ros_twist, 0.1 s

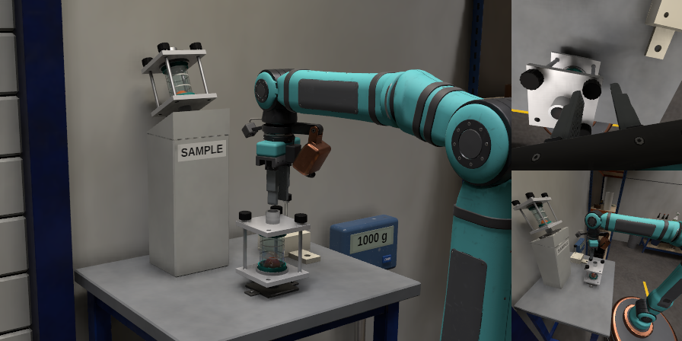R 537 153 180, 0 0 -100, 71 -71 0, 36. Camera -888 584 529, 95 -25 -19, -26 -97 1

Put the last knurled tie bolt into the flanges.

twist: {linear: {x: 0.194, y: -0.121, z: 0.022}, angular: {x: 0.00, y: 0.01, z: 1.59}}
gripper: {position: 0.036}
